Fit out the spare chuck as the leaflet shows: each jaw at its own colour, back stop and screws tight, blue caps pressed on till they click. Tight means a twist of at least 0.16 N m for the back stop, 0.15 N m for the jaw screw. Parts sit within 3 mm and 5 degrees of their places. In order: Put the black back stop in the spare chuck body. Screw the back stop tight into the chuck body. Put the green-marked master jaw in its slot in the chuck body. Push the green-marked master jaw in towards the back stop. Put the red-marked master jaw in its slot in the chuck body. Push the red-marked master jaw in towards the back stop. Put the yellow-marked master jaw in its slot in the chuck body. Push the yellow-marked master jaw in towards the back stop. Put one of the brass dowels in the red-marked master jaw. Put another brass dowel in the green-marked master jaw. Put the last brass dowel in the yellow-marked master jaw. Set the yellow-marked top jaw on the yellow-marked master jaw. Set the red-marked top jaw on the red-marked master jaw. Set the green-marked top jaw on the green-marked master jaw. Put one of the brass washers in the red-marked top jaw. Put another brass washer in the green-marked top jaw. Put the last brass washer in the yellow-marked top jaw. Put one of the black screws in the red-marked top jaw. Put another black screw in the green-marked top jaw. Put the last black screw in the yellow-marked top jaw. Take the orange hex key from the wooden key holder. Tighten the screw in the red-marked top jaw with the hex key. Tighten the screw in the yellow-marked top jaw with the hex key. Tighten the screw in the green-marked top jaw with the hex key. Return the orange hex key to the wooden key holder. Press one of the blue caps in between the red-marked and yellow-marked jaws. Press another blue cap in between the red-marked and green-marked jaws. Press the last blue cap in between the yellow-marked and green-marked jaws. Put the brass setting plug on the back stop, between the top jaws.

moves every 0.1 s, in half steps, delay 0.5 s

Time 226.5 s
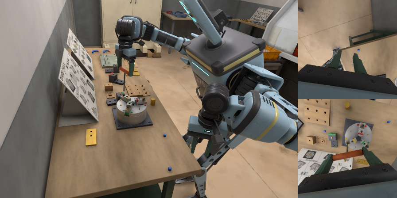C532 R477604477500600500564500423089e499569548 L551622364500600500403500523036e623588345

hold
R500508500500480500500
R500516500500460500500
R500520500500456500500
R500516500500460500500
R500516502500476500500
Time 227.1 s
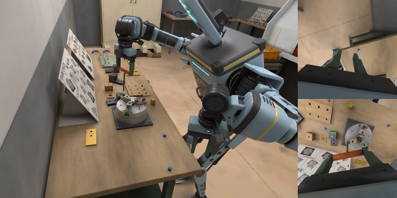C532 R477604477500600500571500429089e499569548 L551622364500600500403500523036e623588345

R502514500500500500500
R502508498500546500500e502492502
R504504497500590500500e509468503
R505500495498612500500e511462504
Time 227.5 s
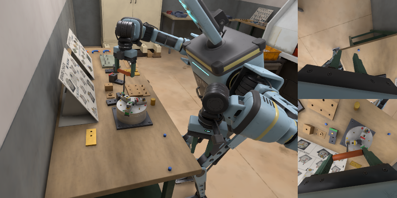C532 R477607477500600500585500447089e499571548 L551622364500600500403500523036e623588345

R503500495498616500500
R501500494500618498500e506486497
R501500494500620498500
R501500494500618500500e507480493
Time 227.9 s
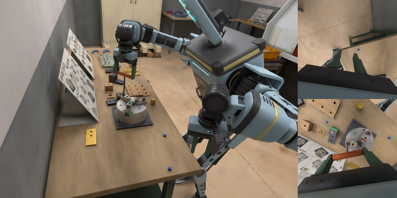C532 R477610477500600500583500444089e499572549 L551622364500600500403500523036e623588345

R499500494500618500500
R497500496500620500500
R495500497500618500500e507482495
R496500499500614500500
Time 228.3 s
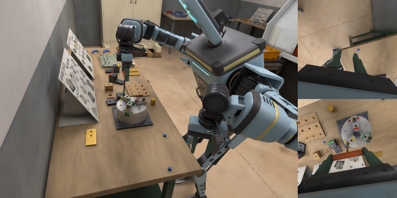C532 R478610476500600500512500401089e500566549 L551622364500600500403500523036e623588345

R496500499500612500500
R496500501500612500500
R496500501500616500500
R496500503500618500500e508484497
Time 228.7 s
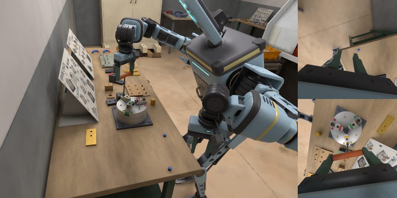C532 R477610475500600500431500428089e501563547 L551622364500600500403500523036e623588345

R497500505500618498500
R497500505500620498500e510480500
R497500507500620498500
R499500506500618500500e512476500
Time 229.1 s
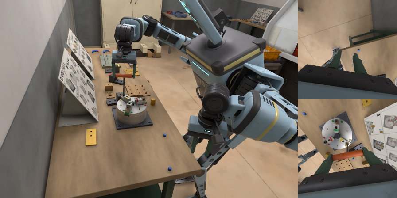C532 R476610474500600500400500493089e502560547 L551622364500600500403500523036e623588345

R499500506500618500500
R501500506500620500500e514476500
R501500506500620500500
R503500506500618502500e516472497
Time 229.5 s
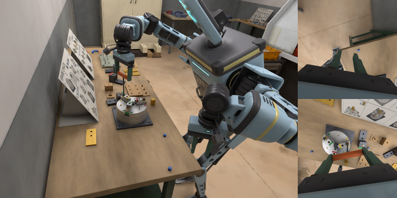C532 R475610475500600500431500573089e504557546 L551622364500600500403500523036e623588345

R505500505502616502500
R503496504502582500500
R500492502502530500500
R500486502502494500500e495510505
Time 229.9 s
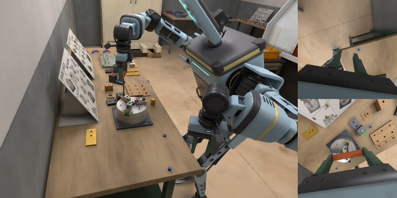C532 R475610476501600500524500597089e506552546 L551622364500600500403500523036e623588345

R500478500500476500500e489518508
R498484498500448500500
R497492496500412500500
R497498496502390500500
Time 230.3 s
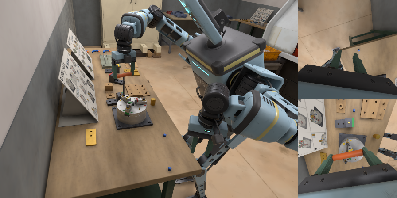C532 R476610477500600500585500552089e509547546 L551622364500600500403500523036e623588345

R497498494502386498500e489522498
R499498494500386498500
R501496494500384500500e491516497
R501498494500384500500
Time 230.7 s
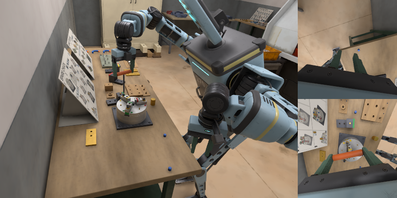C532 R476607477500600500574500567089e507550547 L551622364500600500403500523036e623588345

R501496494502386500500e493518497
R503498495502388500500e495512497
R504498497500392500500e498504498
R506498497500392500500
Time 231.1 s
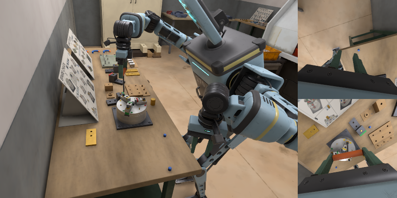C532 R475606476501600500501500600089e505555547 L551622364500600500403500523036e623588345

R506498497502388500500e496512499
R506496499502386500500
R506496501502384500500e497510505
R505498503500384500500
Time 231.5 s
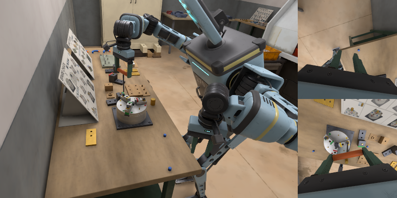C532 R475605475500600500425500566089e503559546 L551622364500600500403500523036e623588345

R505496503500386500500
R505498503502386500500e496510503
R503498504502384500500
R503496504502384500500
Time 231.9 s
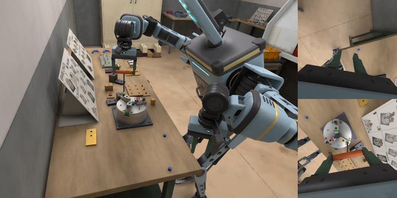C532 R477605474500600500401500490089e502561546 L551622364500600500403500523036e623588345

R501496506500384498500e494514503
R499496506500384498500
R499498506500386500500e497510505
R499500504502386500500
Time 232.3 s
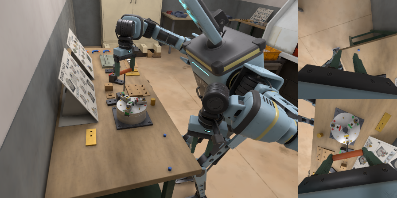C532 R478604475500600500443500418089e501564547 L551622364500600500403500523036e623588345

R496496503500384500500e498506500
R496496503500410500500
R498498502500456500500
R500502500500488500500
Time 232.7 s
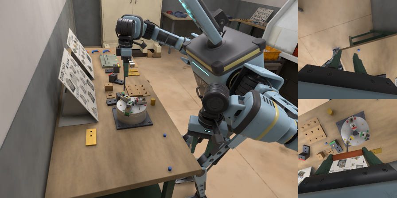C532 R478603476500600500526500403089e500567547 L551622364500600500403500523036e623588345

R500500500
hold
R500500500500500500500
R500500500
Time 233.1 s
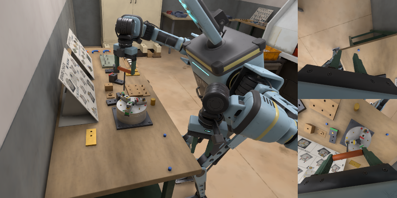C532 R477603477500600500587500450089e499569548 L551622364500600500403500523036e623588345

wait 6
R500510500500498500500
R498520500500496500500
R498524500500496500500
R498522500500496500500
R500520500
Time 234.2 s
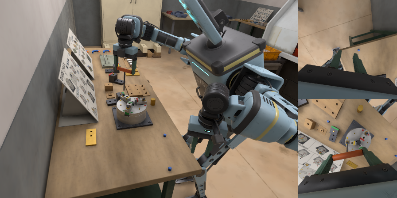C532 R477603477500600500589500455089e499569548 L551622364500600500403500523036e623588345

R500516498500506500500
R502508498500546500500
R504502497500590500500e507476503
R503500495498612500500e511460502
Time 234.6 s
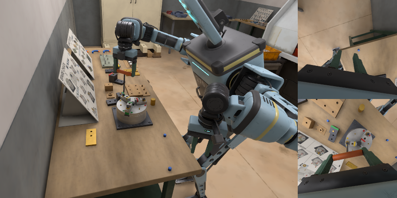C532 R477607477500600500590500457089e499571548 L551622364500600500403500523036e623588345

R503500495498618500500
R503500493500618500500e505484495
R501500494500618500500
R501500494498620500500e507478495
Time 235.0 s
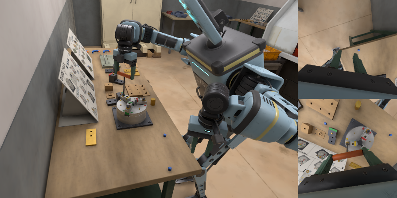C532 R477610477500600500584500445089e498573548 L551622364500600500403500523036e623588345

R499500496498620500500
R497500496498618500500
R497500496498618498500e505484495
R495500497500616498500
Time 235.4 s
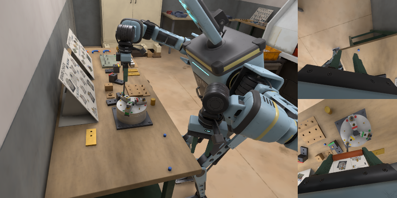C532 R477610476500600500503500400089e500567548 L551622364500600500403500523036e623588345

R496500499500612500500
R496500501500612500500
R496500503500616500500
R496500503500618498500e508482497
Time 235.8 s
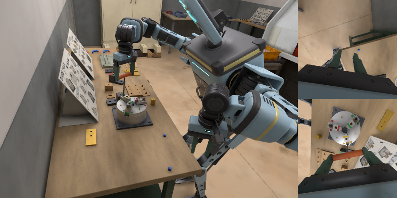C532 R477610475500600500424500435089e501563548 L551622364500600500403500523036e623588345

R498500502500620498500
R499500504500620500500
R501500504500618500500e510480498
R501500504500618498500
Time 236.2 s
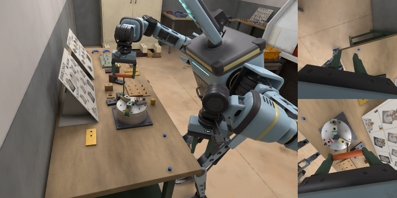C532 R476610475500600500401500514089e502561547 L551622364500600500403500523036e623588345

R501500504500620498500e514476498
R501500506498620500500
R501498506498618500500e514474500
R503498506500618500500
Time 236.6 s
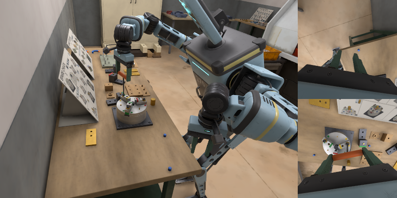C532 R475610475499600500449500586089e504557547 L551622364500600500403500523036e623588345

R503498504500618500500e517472493
R503496504502582500500
R500492502502530500500e502498498
R500486500502494500500e493512505
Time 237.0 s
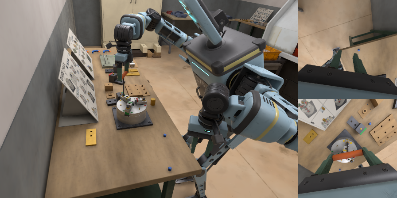C532 R475610476500600500524500597089e506552546 L551622364500600500403500523036e623588345

R500482500500478500500e489516506
R498484498500448500500e487522506
R498492498500410500500e486522500
R497496496502390500500
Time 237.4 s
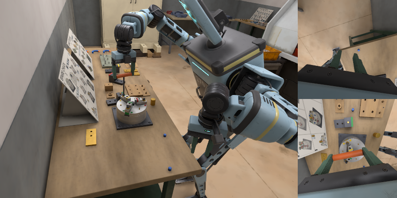C532 R476610477501600500586500551089e509547546 L551622364500600500403500523036e623588345

R497496496500386500500
R499498496500386500500e487522498
R499498496500386500500
R501498494502384500500e493516495
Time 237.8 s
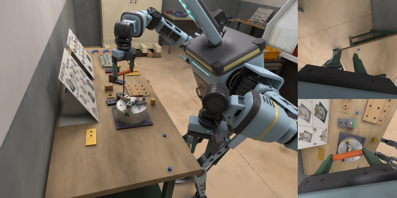C532 R476607477500600500574500567089e507550547 L551622364500600500403500523036e623588345

R503498493502384500500
R505496495502388500500e497508496
R504498497502392500500e500504498
R504496497500392500500
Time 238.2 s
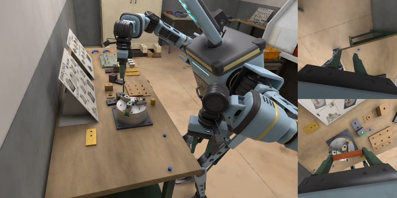C532 R475606476500600500490500599089e505555547 L551622364500600500403500523036e623588345

R504496497500388500500e494512501
R504498499502386500500
R506498501502386500500e494514499
R504498501500386500500
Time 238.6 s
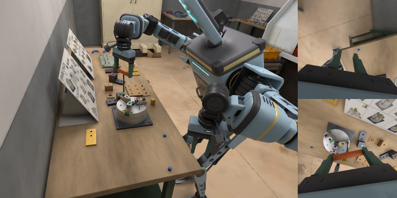C532 R476605475500600500419500558089e503559546 L551622364500600500403500523036e623588345

R505496503500384500500e494512503
R503498504502384500500
R503496504502384500500e497512505
R501498504500384500500
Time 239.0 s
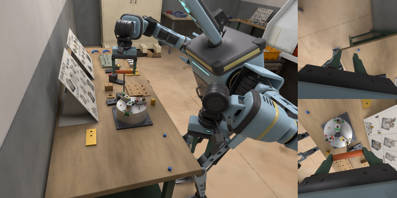C532 R476605475500600500401500489089e502561546 L551622364500600500403500523036e623588345

R501496506500384500500e497508505
R499496506502386500500
R499496504502384500500
R498498502502384500500e498508500
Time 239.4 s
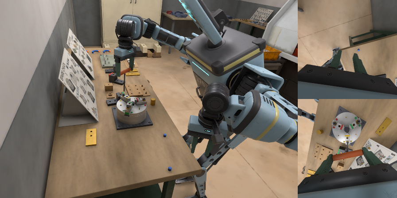C532 R477604475500600500452500412089e501564547 L551622364500600500403500523036e623588345

R496498503500384500500
R496498503500412500500
R498500502500456500500
hold
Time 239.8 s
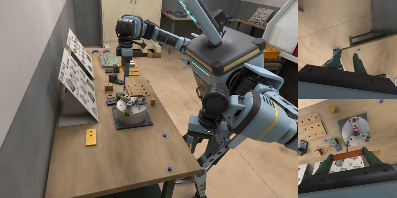C532 R477603477500600500536500407089e500567548 L551622364500600500403500523036e623588345

hold
hold
hold
hold
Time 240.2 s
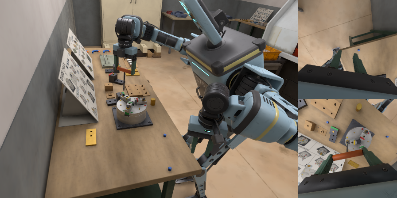C532 R477603477500600500588500453089e499569548 L551622364500600500403500523036e623588345

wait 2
R500510500500498500500
R500520500
R500524500500498500500
R500522500500498500500
R500520500
R500516500500508498500
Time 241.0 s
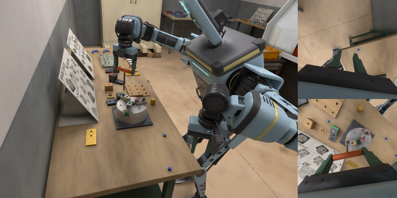C532 R477603477500600500589500455089e499569548 L551622364500600500403500523036e623588345

R502508498500550500500e503492504
R506504497500594500500e504484501
R505500495500614498500
R503500495500618498500
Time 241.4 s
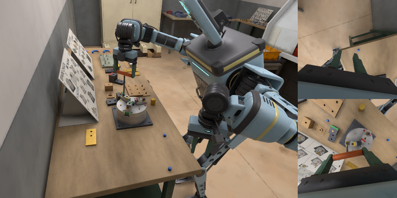C532 R477608477500600500590500456089e498572548 L551622364500600500403500523036e623588345

R503500495498618498500e504486499
R503500495498618498500
R501500494498620498500
R499500494500620500500e505484491
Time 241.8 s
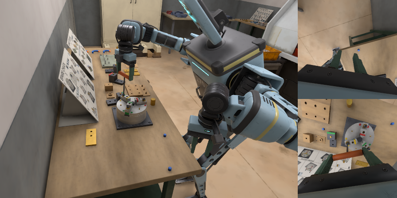C532 R477610477499600500561501420089e499571549 L551622364500600500403500523036e623588345

R499500496500618500500
R497500496498618500500e506482499
R496500499498620498500
R496500501498620498500
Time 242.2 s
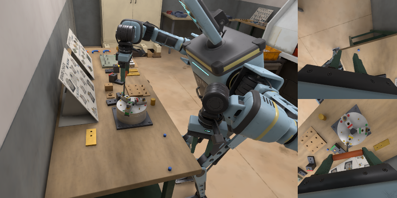C532 R478610476500600500477500403089e499569548 L551622364500600500403500523036e623588345

R496500501500620500500e506486499
R498500502500618500500
R498500502500618498500e508480499
R499500504500620498500
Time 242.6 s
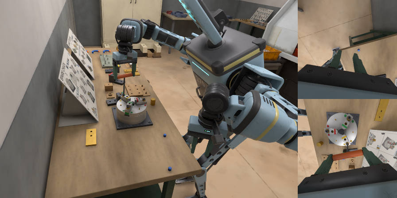C532 R477610475499600500415500447089e500566547 L551622364500600500403500523036e623588345

R499500504500620498500e508480499
R499500504500618498500
R501500504500618500500e508482499
R501500504500620500500e510480500
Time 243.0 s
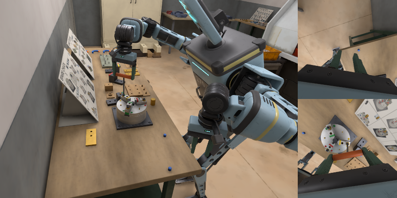C532 R476610475499600500409499542089e501563547 L551622364500600500403500523036e623588345

R503500506498620500500
R503500506498618500500e512474500
R503500504500618500500
R503500504500610498500
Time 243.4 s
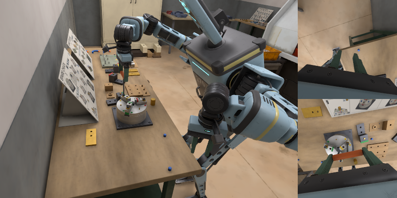C532 R475610476500600500476500597089e503559547 L551622364500600500403500523036e623588345

R502496502500566500500
R502490502502518500500
R500482500502488500500e506492497
R498480500500470500500e504494497
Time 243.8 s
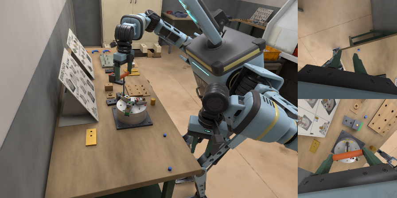C532 R476610477500600499560501580089e505554548 L551622364500600500403500523036e623588345

R498486498500436500500e496506499
R498494498502404498500e490518500
R497498496502388500500
R497498496500384500500e490520502
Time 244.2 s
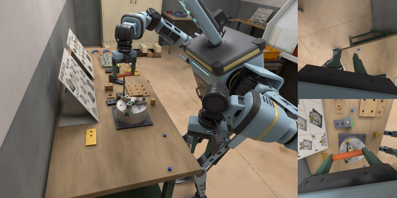C532 R476609477500600500585500552089e507552547 L551622364500600500403500523036e623588345

R499496496500384500500
R499498496502386500500
R501498494502386500500e491520494
R503498495502384500500
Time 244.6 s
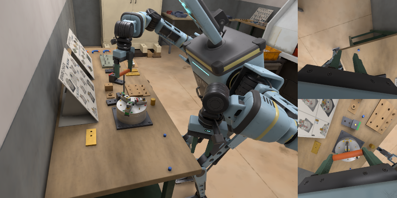C532 R476607477500600500546500589089e506552547 L551622364500600500403500523036e623588345

R503496495502384500500e496512499
R504498497500384500500
R504496497500384498500e496512499
R504498499502386500500
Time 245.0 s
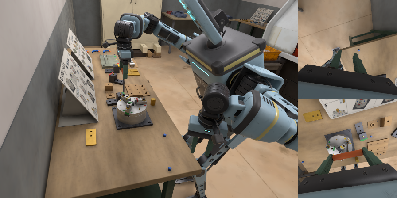C532 R476606476500600500463500593089e504557547 L551622364500600500403500523036e623588345

R504496499502386500500
R506498501502384500500e496510501
R504498501500384500500
R504496501500384500500
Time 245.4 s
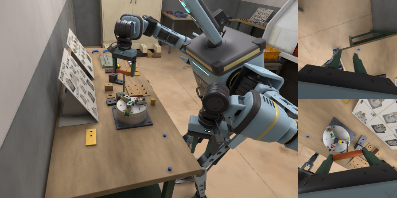C532 R476605475500600500405500532089e502561546 L551622364500600500403500523036e623588345

R503498504500384500500e494514503
R501498504502384500500
R501496504502386500500e499508504
R501498504500386500500
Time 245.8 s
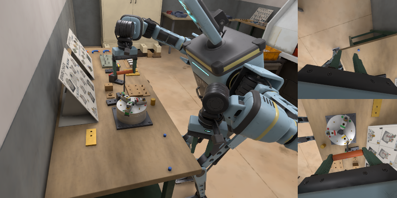C532 R477605475500600500414500449089e501564546 L551622364500600500403500523036e623588345

R501496504500384500500
R499496504502384500500e498508500
R497498505502384500500
R498496502500392500500
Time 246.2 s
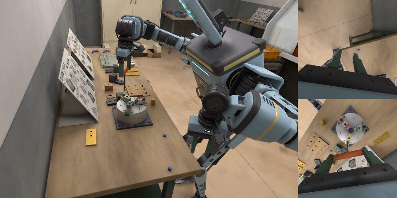C532 R478604476500600500483500401089e500567547 L551622364500600500403500523036e623588345

R498498502500432500500
R498498500500476500500
R500500500
hold
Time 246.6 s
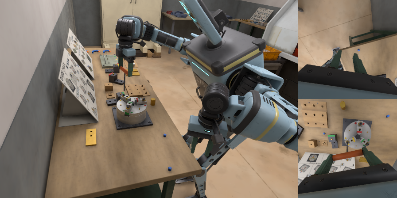C532 R477604476500600500564500423089e499569547 L551622364500600500403500523036e623588345

R500502500500500500500
hold
R500500500
hold
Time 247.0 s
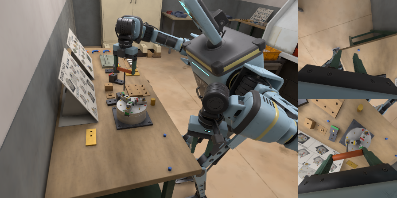C532 R477603477500600500589500455089e499571547 L551622364500600500403500523036e623588345

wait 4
R500510500500496500500e501496504
R498520500e498502502
R498524500500496500500
R498526500500496500500
R498520500
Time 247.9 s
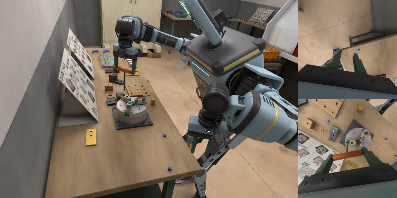C532 R477603477500600500589500455089e499571547 L551622364500600500403500523036e623588345

R500514500500506500500
R502508500500548500500e505482505
R502504498500594500500e509468503
R504500497500616500500
